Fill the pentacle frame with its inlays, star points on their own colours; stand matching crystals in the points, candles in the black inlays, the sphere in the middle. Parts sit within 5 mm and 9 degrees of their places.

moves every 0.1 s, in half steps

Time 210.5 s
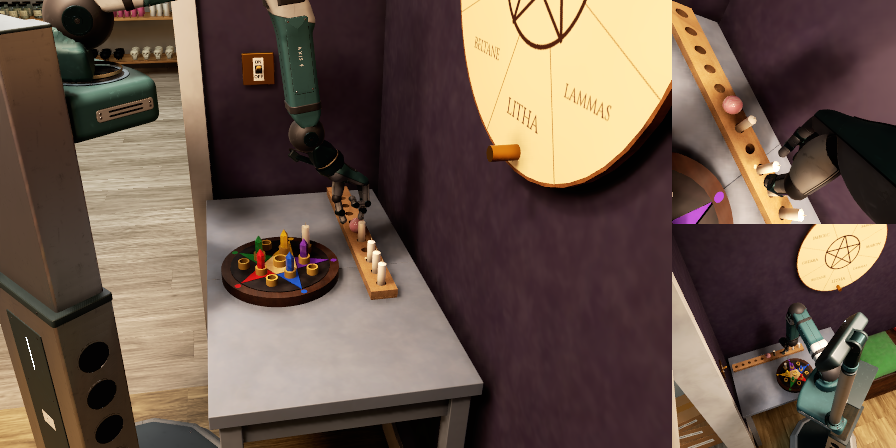C528 R517665568505599485587503550017t515524624i515569626m506544574e471526552

R562512484500506500500
R530526491
R510536496
R503536497501502499500
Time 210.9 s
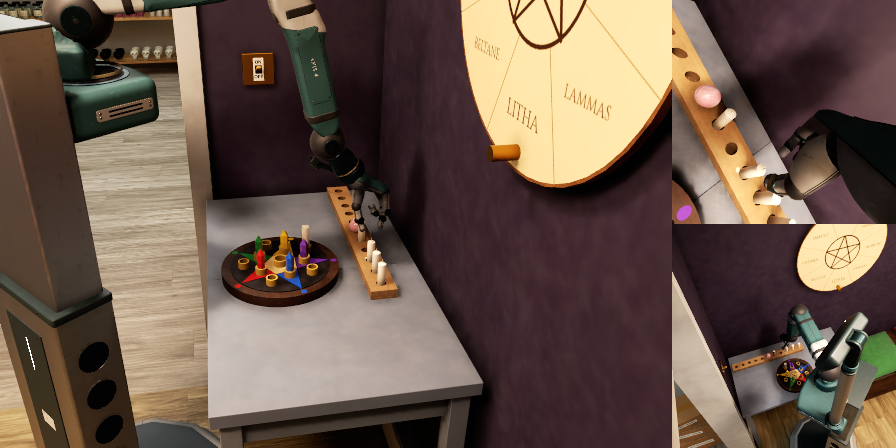C528 R526670566504599484588504547017t515524624i515569626m506544574e474533550

R500522500
R500508500
hold
hold
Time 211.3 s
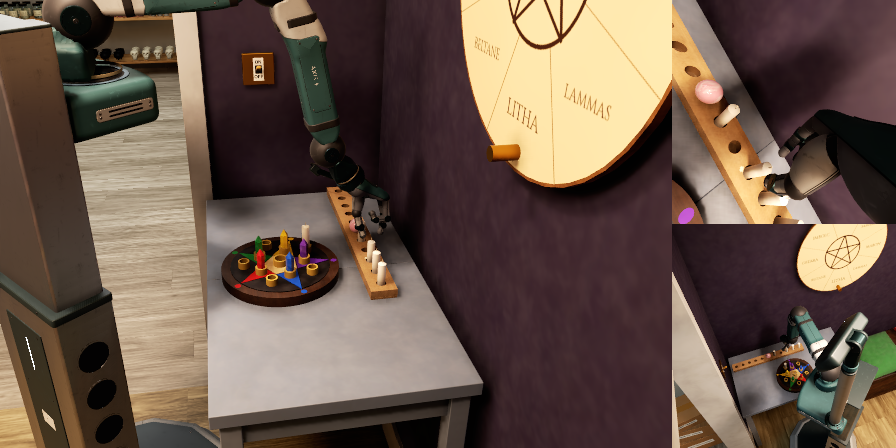C528 R526673566504599485589503546017t515524624i515569626m506544574e474536550

R499516499499498499500
R499534499
R500540500
R500538500t500505500i500493500
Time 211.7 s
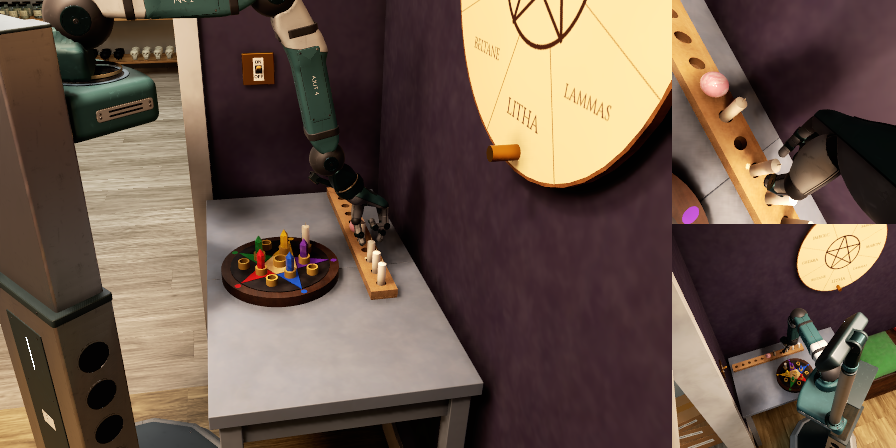C528 R526679566505599484588503547017t515524624i515569626m506544574e475541550

R500528500500500500500
R500518500i501493499
R500510500t500504500i501493499
Rt500504500i501494500
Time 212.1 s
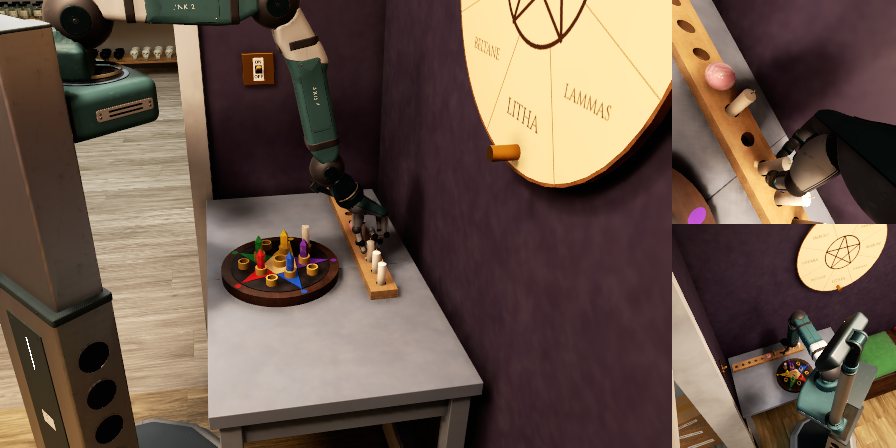C528 R526683566505599484588503547008t515529624i516561625m506544574e475546550

Rt500504500i500498500
Rt501505498i501495498m500500499
Rt501512496i502489495m500500497
Rt502517494i503483493
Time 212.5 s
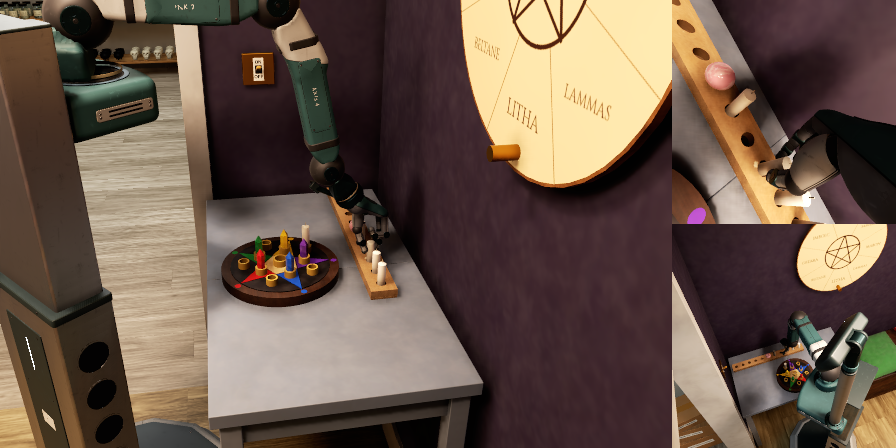C528 R526683566505599484588503547006t515531624i516559625m506544573e475546550

R500498500m500500497
R500484500m500500497
R500466500m500500497
R492450497m500500497
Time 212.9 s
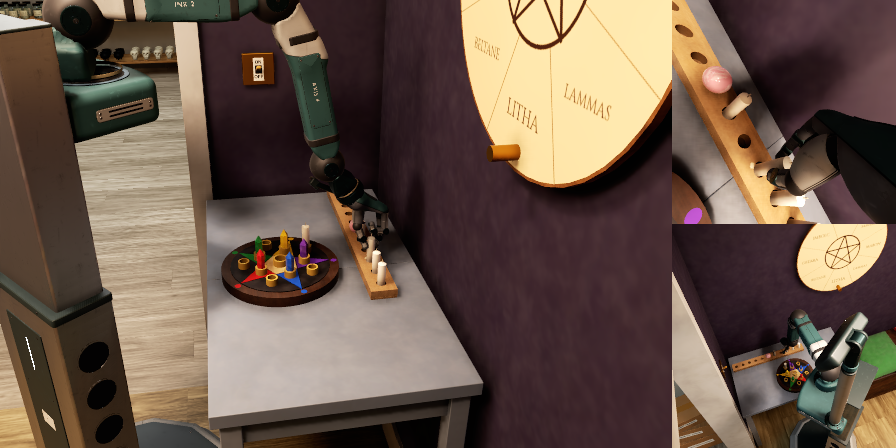C528 R526680566505599484588503547005t515532624i516559625m506544569e475542550

R478440491
R447440475500502500500m500500497
R418450458500504500500
R396472449500506500500m500500497
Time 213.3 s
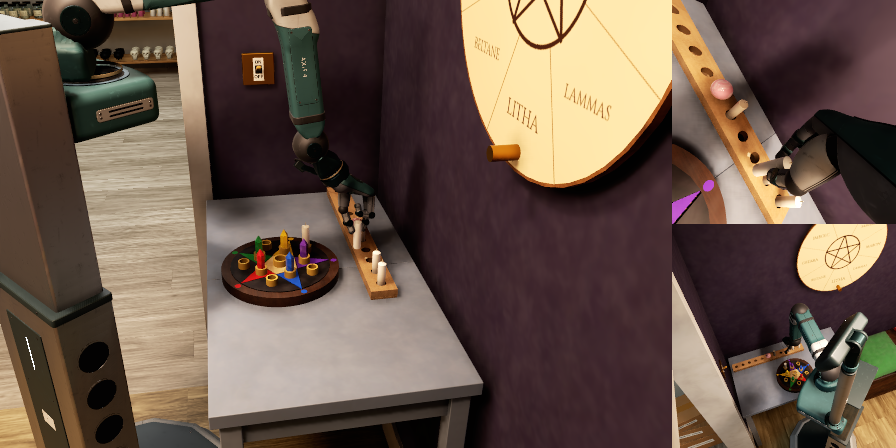C528 R515668561505599484589503546005t515532624i517559625m506544566e473528548

R392492448500506500500
R403504454499506501500m500501497
R420512460499504501500
R452524474
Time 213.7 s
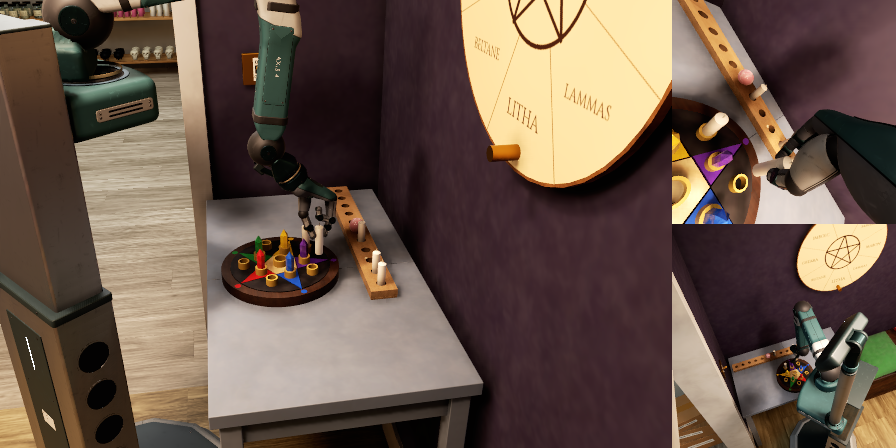C528 R495667551505599484591502542005t515532624i517559625m506545563e473526545

R482532489
R497522497
hold
hold
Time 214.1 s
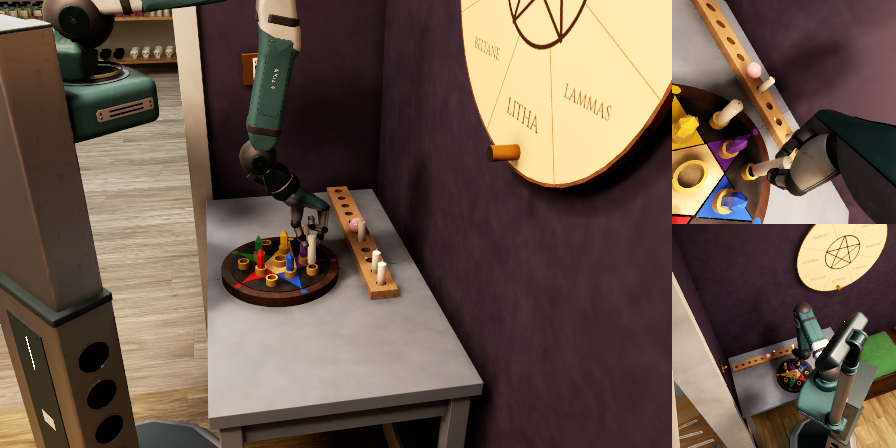C528 R492672549505599484591503542005t515532624i517559625m506545563e475531544

R500504500
R503510500
R503512500
R503510500
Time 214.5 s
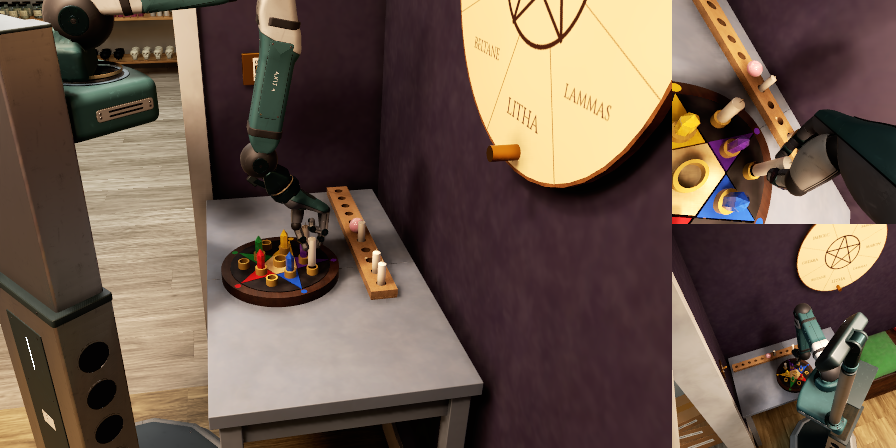C528 R493674549504599484591503542005t515532624i517559625m506545563e475533545

R500510500
R497512500
R500510500
hold
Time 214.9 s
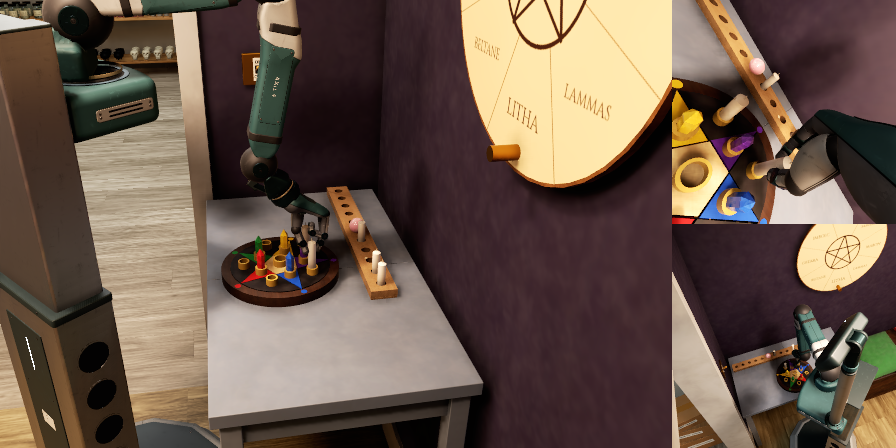C528 R493676549504599484591503542005t515532624i517559625m506545563e475535545

R500500500
hold
hold
R500504500
R500510500t502512497i502488496
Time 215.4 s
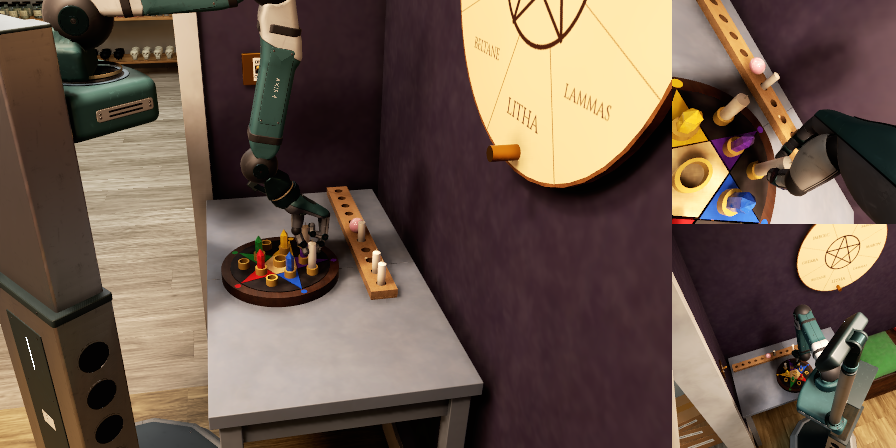C528 R493676549504599484591503542005t515532624i517559625m506545563e476535545

R500512500t500504499i500496499
R499510501t500499500i500501500
Rt500497500i500503500
Rt500497500i500503500
